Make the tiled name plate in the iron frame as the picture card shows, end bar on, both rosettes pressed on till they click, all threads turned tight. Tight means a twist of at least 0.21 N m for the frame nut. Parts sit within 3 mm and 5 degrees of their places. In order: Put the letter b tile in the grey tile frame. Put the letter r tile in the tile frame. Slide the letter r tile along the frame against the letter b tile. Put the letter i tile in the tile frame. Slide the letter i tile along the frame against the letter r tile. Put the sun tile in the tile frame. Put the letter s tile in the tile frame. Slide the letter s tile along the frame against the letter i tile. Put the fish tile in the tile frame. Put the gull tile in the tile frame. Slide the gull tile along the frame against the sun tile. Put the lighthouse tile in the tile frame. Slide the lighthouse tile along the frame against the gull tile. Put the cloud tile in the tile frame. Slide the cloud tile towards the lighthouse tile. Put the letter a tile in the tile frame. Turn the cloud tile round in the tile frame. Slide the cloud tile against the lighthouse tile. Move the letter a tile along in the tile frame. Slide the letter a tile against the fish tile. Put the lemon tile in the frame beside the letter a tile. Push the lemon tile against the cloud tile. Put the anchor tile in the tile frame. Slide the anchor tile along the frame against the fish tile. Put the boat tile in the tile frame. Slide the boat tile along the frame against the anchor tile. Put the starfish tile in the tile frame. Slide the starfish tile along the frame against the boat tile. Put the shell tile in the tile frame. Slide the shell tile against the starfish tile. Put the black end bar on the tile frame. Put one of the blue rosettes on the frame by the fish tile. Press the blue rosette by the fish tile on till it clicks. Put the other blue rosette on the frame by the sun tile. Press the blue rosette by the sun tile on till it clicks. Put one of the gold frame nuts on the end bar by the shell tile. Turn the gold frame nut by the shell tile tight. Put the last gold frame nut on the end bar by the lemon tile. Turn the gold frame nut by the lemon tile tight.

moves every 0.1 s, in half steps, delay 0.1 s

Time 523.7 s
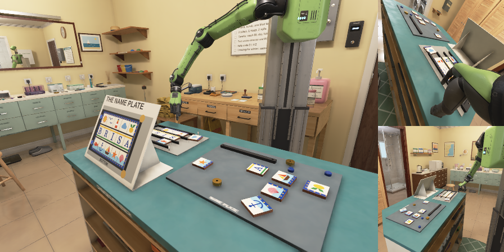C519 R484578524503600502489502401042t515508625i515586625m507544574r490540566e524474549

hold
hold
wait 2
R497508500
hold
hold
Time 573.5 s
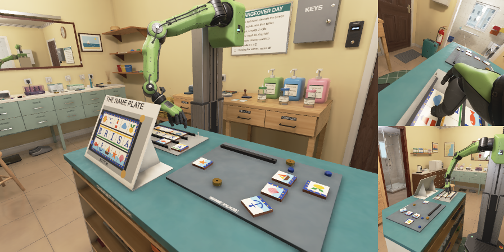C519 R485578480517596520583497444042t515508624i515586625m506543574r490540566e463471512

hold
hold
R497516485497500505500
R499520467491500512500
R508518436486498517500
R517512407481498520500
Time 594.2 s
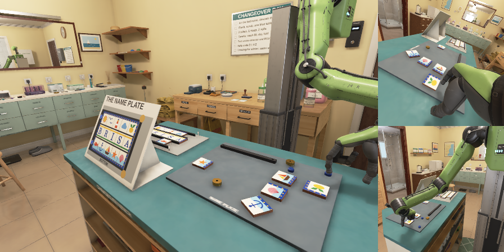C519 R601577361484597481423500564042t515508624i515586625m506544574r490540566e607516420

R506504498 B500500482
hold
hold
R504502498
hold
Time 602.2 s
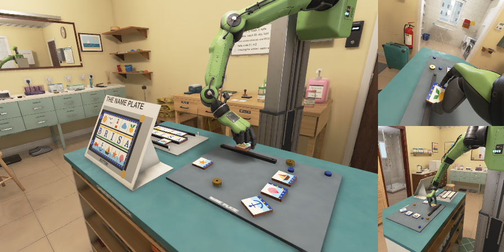C519 R551578419529595513560492420033t516514625i515580625m506545563r489543555e544475457

R495502526
hold
R498508498502500500500
hold
hold
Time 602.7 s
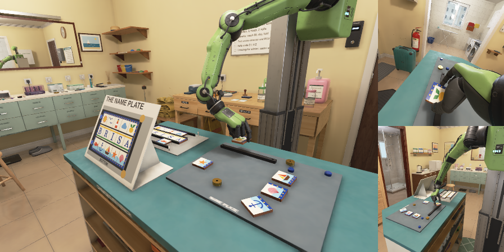C519 R550576427531594515563491423033t516514625i515580625m506545563r489543555e543474460

hold
hold
B500500505
B500500518
B500500537
R500508496 B500500554
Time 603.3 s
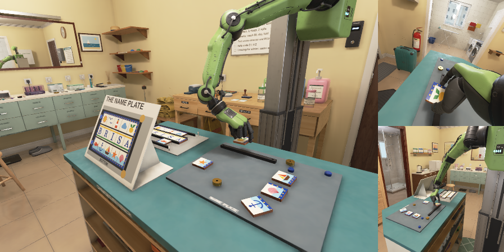C519 R552576424531594516565492425033t516514625i515580625m506545563r489543555e544473458

B500500563
B500500563
R498510498 B500500555
B500500542
B500500522
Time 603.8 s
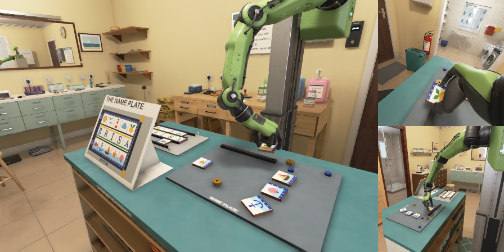C519 R571576405527594523580492440033t516514625i515580625m506545563r489543555e555473437

B496500506
R494510501 B488500498
B477500498
B466500498
B456500499
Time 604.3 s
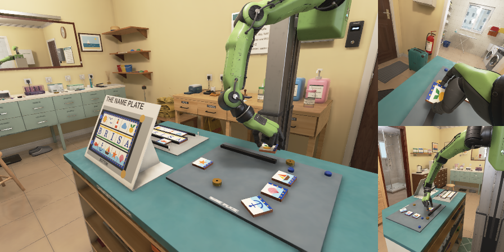C519 R568576407526594523581492442033t516514625i515580625m506545563r489543555e554473436

B447500499
B439500499
B434500498
B431500498
B430500499
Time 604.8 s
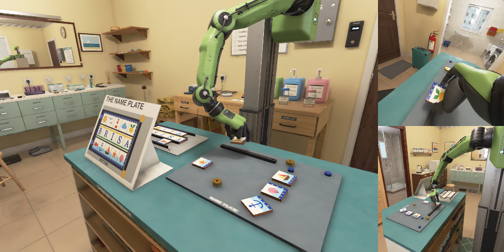C519 R545576428526594523581492441033t516514625i515580625m506545563r489543555e533473456

B430500499
B432500499
B435500498
Rt499510498 B442500499
B450500499
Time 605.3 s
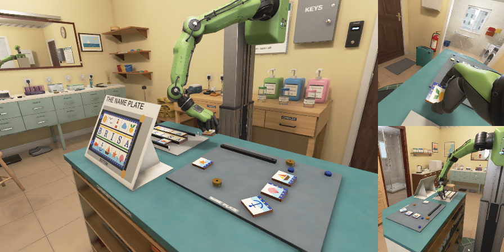C519 R519576452526594523580492441033t516514625i515580625m506545563r489543555e507473480

B459500499
B469500499
B481500500
Rt501509499i500491499 B492500500
hold
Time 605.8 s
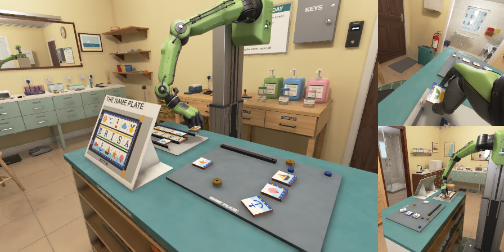C519 R506576464527594522580491441033t515515624i515580625m506545563r489543555e492473493

hold
hold
hold
hold
hold
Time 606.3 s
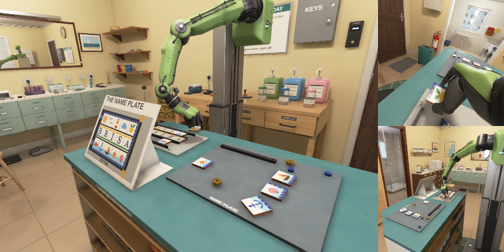C519 R507576464526594523580492441033t515514624i514580625m506545563r489543555e492473494

hold
hold
hold
hold
R503526495500504508500
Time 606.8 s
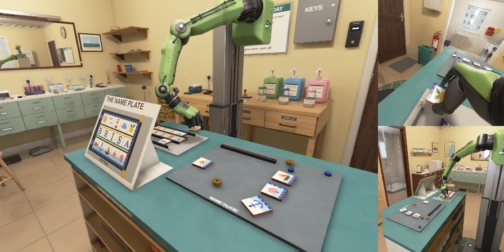C519 R507576464526594523580492441033t515514624i514580625m506545563r489543555e492473494

R508540492499510514500
R508546492496510518500
R505546495494508517500
R502540498493506513500
R500532500494502509500
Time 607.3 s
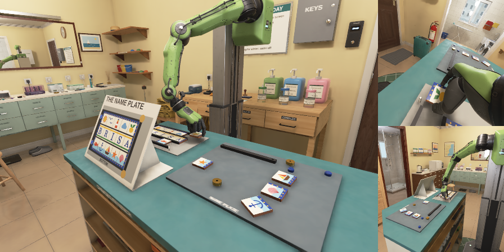C519 R508584463516597519577500436033t515514624i514580625m506545563r489543555e492474495

hold
hold
R501510496500500500500
hold
hold
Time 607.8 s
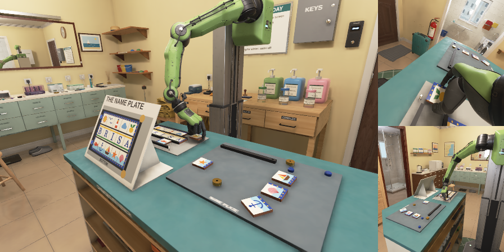C519 R508586463513598516576500435033t515514624i514580625m506545563r489543555e492476497

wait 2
R498518500496500501500
R498524500493500505500
R498524500
R498520498497500503500
R498516498498500502500
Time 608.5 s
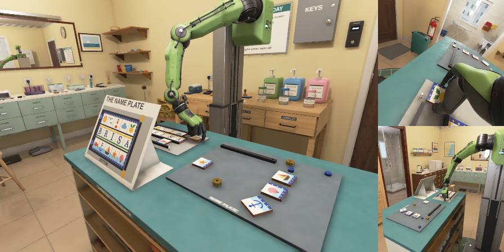C519 R508588463511598513576500435033t515514624i514580625m506545563r489543555e493477498

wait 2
Rt501507500i501493500
Rt500502500i500498500
Rt500499500i500501500
Rt500498500i500502500
Rt500496500i500503500
Rt500495500i500504500
Rt500494500m500499505r500498504
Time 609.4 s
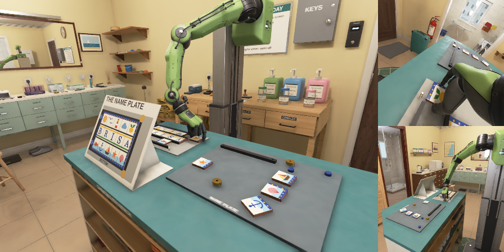C519 R508588463511599512576500435035t515513624i515582625m506545563r489543555e493478499

Rt500494500m500498507r501497506
Rt500495500m500498508r500498508
Rm500500506r500499506
R498510498502500500500m500501504r500500504
R498506498507504506500r500500502
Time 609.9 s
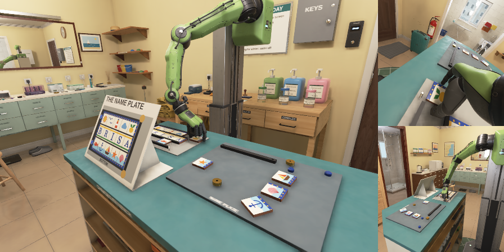C519 R508588463511599512576500435043t515506624i514585625m506543572r490540563e493478499

R500504498514510509500t500501500
R500504500517516508500t500502500m500500501r500500501
R499506504518522504500
R492506508515522499500
R485508513511518496500t500501500
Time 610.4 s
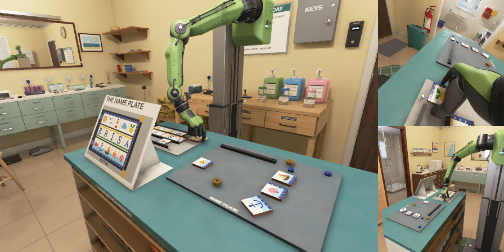C519 R508587464507597522568511428043t515507624i514586625m506544574r490540566e492474496

R482508514507512495500
R485510511505506497500
R491510504
R496510501
R498510500500500500500
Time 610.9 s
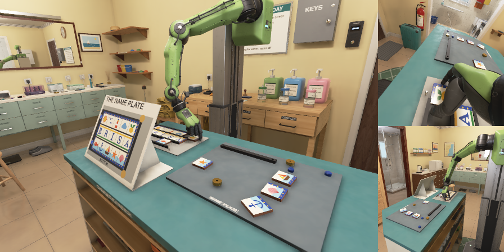C519 R505587467512596527561514422042t515507624i514586625m506544574r490540566e491473497

hold
hold
hold
hold
R493510503502504498500
R486510509503506497500
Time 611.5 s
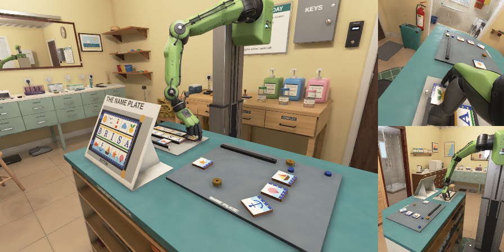C519 R505587467512595527561514422042t515507624i514586625m506544574r490540566e491474498

R475510519503506497500
R470510524503506497500
R470510526501504496500
R472510522501504496500
R478510516
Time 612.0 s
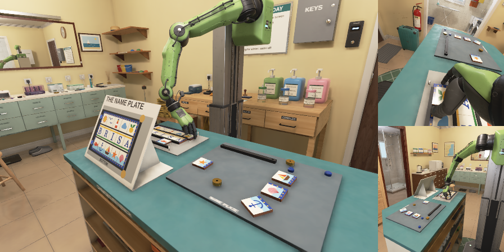C519 R499587473517595528558513419042t515507624i514586625m506544574r490540566e491475501

R483510511502502500500
R490510506i501499500
hold
R496508499
R498508498500502498500
R501504496501502494500i500497500
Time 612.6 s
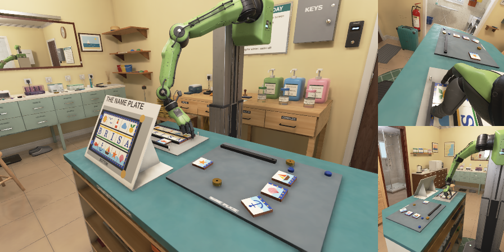C519 R496587475518594528557514419043t515507624i515588625m506544574r490540566e491476503

R501498494502502490500i500497500
R499482494504500482500i500497500
R495470493502498474500i499500500
R497472487501496478500i500501500
R503484476499496485500i500501500
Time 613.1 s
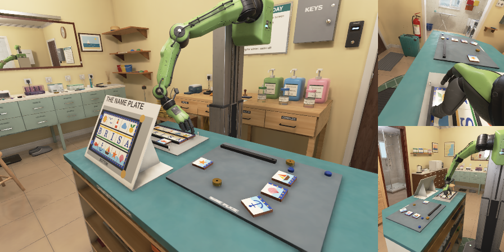C519 R497582474529591530557508419042t515507624i515585625m506544574r490540566e491476502

R515500442495498495500
R527510408489498504500
R538514379486498509500
R540512368483500511500
R543506364481504510500
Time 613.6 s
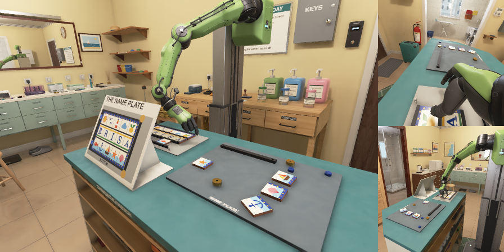C519 R502579457531592525560502420042t515508624i515585625m506544574r490540566e494478494

R543502364481506510500
R543498364479512512500
R543496364479516512500
R544494362477522511500
R544494362477528511500
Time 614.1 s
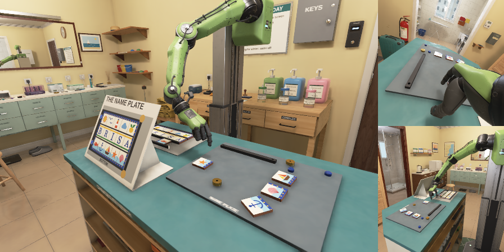C519 R514577422523597507554493416042t515508624i515585625m506544574r490540566e499479481

R541490364477536511500
R541486366477544509500
R537480371478550507500
R533476382480554506500
R532472396483554504500
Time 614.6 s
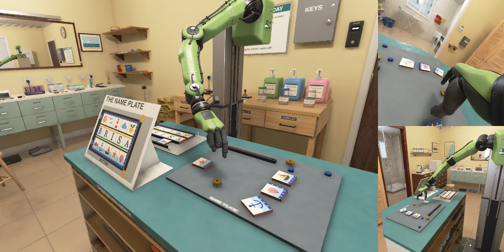C519 R524572388513598482524479405042t515508624i515585625m506544574r490540566e507484474

R531470411485556501500
R531470427488556497500
R531472445493556496500
R534476460497556495500
R539476474502556492500
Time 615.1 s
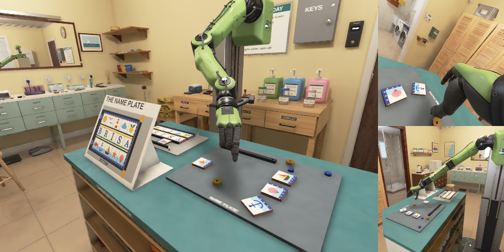C519 R531563367500595468478469408042t515508624i515585625m506544574r490540566e518492468

R546478488504554491500
R552474497506552491500
R560472505510550490500
R567470513513550489500
R573468521517546487500
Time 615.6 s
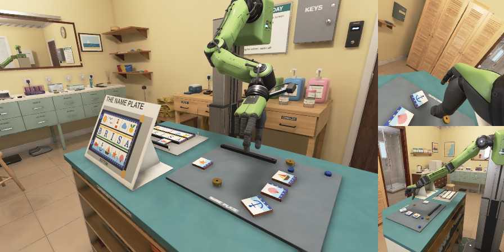C519 R542556364494596474435477428042t515508624i515585625m506544574r490540566e533498461

R572466525517540487500
R559474522514530491500
R539482517512518494500
R519494508507508497500
R508500502
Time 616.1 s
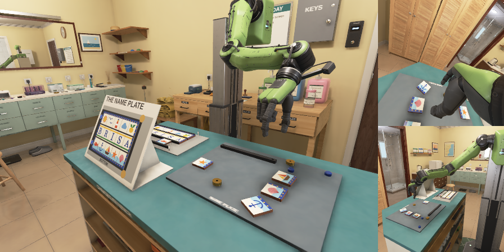C519 R558548370497599488414491449042t515508624i515585625m506544574r490540566e547500456

hold
R502504498500500500500
hold
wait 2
B504500500
B514500500
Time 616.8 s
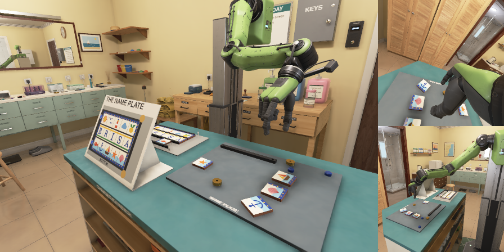C519 R558547371497599489414492450042t515508624i515585625m506544574r490540566e548500456

B529500501
B544500501
B555500502
B560500502
R505504495 B560500502
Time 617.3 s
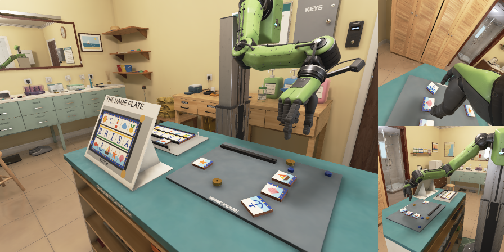C519 R571547360498599489414492450042t515508624i515585625m506544574r490540566e560500444

B556500502
B546500502
B533500501
B517500500
B505500493
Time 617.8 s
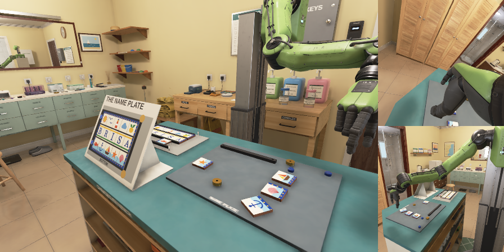C519 R592548341497599489414492449042t515508624i515585625m506544574r490540566e580500427

B499500478
R495500505 B499500459
B499500445
R501506494 B500500437
B500500437
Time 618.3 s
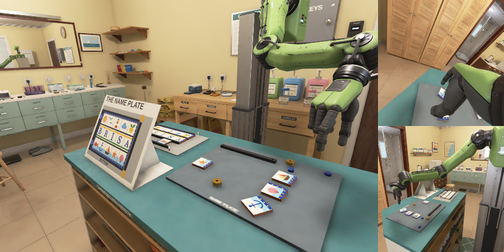C519 R573547345496599489409492458042t515508624i515585625m506544574r490540566e570500430

B500500445
B500500460
B500500479
R508502498
R510504496
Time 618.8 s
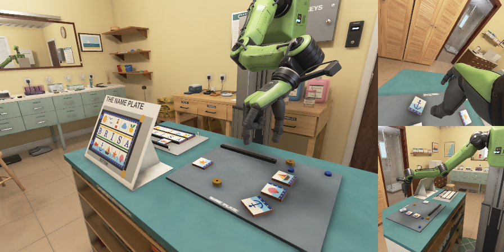C519 R542547355495599490404492474042t515508624i515585625m506544574r490540566e554500439

hold
hold
hold
R502504498
R504514498e500508498
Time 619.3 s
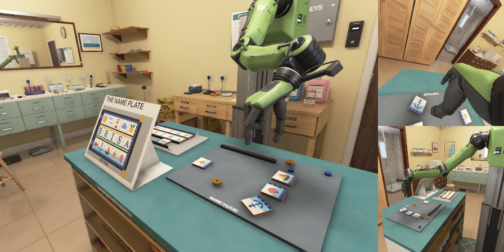C519 R543547354495599490404492474042t515508624i515585625m506544574r490540566e554500439

R504528498e500522498
R502542498e500536498
R502552496e502542498
R502560496e502546498
R504558496e502546498
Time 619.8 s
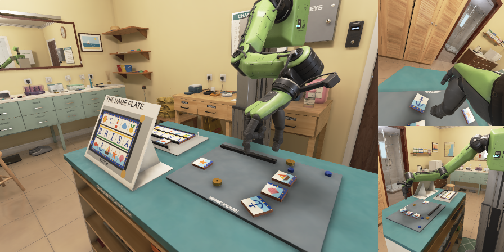C519 R543555354495599490404492474042t515508624i515585625m506544574r490540566e554507439

R504552498e500544498
R502550498e500544498
R502552498e500544498
R502552498e500544498
R502550498e500544498
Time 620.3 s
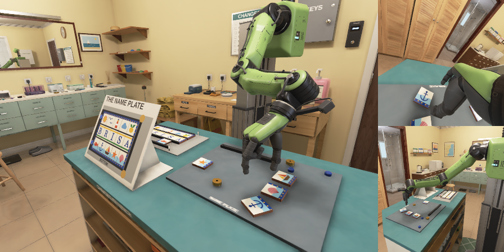C519 R543568354495599490404493474042t515508624i515585625m506544574r490540566e555519439

R502546498e500542496
R502536496e498538496
R504520496e500522496
hold
hold
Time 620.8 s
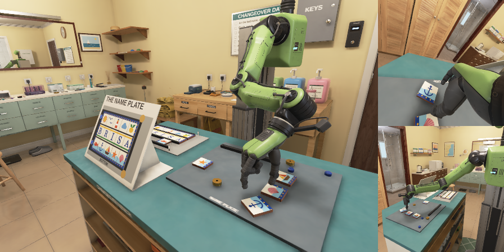C519 R543578354495599490404492474042t515508624i515585625m506544574r490540566e554530439

R502504500
hold
hold
R500508492
R495512484504498498500
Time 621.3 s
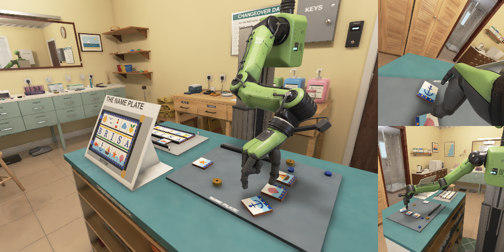C519 R543578354495599490404492474042t515508624i515585625m506544574r490540566e554530439

R491520474506498494500
R487530466508496492500
R489532470508496492500
R495526480504496494500
R500524490498498496500
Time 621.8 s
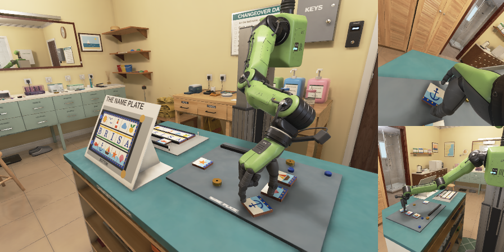C519 R541583348501600496404499471042t515508624i515585625m506544574r490540566e560527433

R500526496
R500524500494500498500
R500520498
R500514498
R502508498498500500500
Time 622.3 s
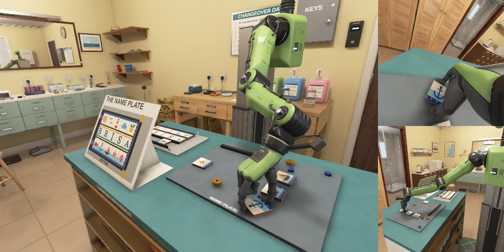C519 R541588348502600493404500471042t515508624i515585625m506544574r490540566e562527432

R502508498
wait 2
Rt500501500i500499500
Rt500510500i500490500
Rt500504500i500496500
Rt501508500i501492500m500500498r500500498
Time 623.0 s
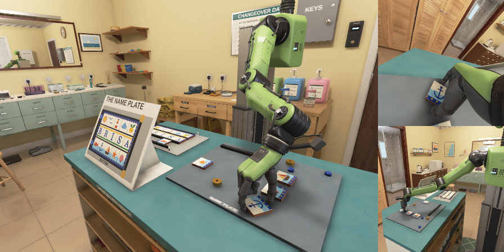C519 R541588348503600492404500470041t515508624i515585625m506544574r490540566e562527433

Rt501509500i501491500m500500497r500500497
Rm500500497
Rt501509499m500500497r500500497
Rt500509499i500491499m500500497r500500497
Rt500509499m500500497
Rm500500497r500501497
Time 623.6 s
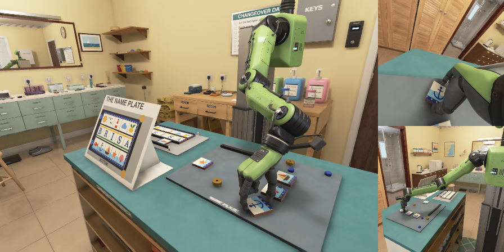C519 R541588348502600491404500470033t515514624i515579626m506544570r490540561e561528433

R500500498
R502486498502500502500i501491499m500500497r500501497
R500472496500500504500
R496464496500500506500m500500497r500501498
R478468489492494508500
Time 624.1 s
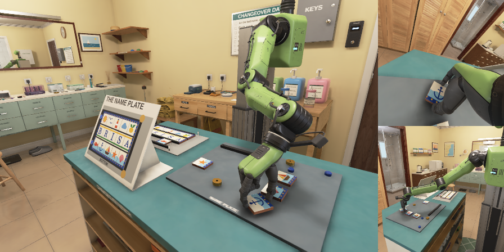C519 R541585347501600492405498470033t515514624i515579625m506544565r490542557e560527433

R455478478482484513500
R433484466475472517500m500501499r500501499
R425478459469462519500
R429472460469454521500
R445470468471450521500
